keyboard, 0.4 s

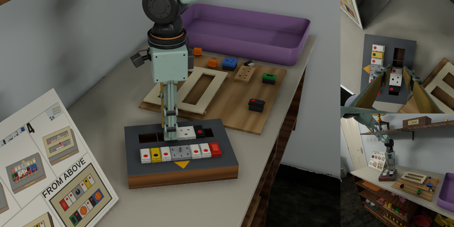R -12 678 951, 0 100 0, -12 0 99, 45. Base. Camera 758, -1 56 83, 100 1 0

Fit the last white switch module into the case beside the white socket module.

> f10 w1 x9
